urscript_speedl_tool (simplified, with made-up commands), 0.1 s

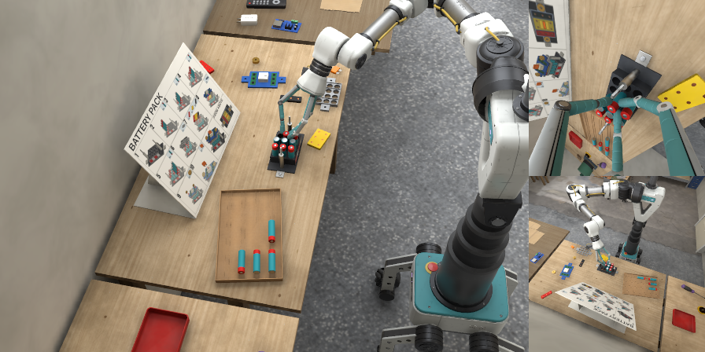R -6 1309 1172, -44 81 -39, 87 28 -40, 13, tips 0 -16 199, 9 5 198, -11 8 199. Base. Camera 2176, -5 79 61, 100 6 0

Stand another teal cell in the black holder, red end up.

speedl(in_tool([0.000, 0.000, 0.000, 0.00, 0.00, 0.00]), a=5)
rq_move(237)
set_thumb([0.000, -0.026, 0.010])
set_index([0.009, 0.013, 0.007])
set_middle([-0.025, 0.025, 0.010])
set_base([0.000, 0.000, 0.00])
